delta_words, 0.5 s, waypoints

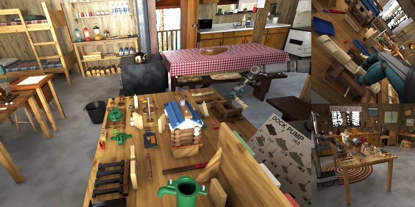R 533 600 1076, 0 100 -1, -99 0 -12, 22, tips 12 21 104, 17 55 105, 3 56 105. Base. Camera 1545, -3 49 87, 100 6 0

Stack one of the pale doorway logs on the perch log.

R left 9 down 26 away 58 tipaway 0 close 15t502519494i500486495m500495498 B500500500
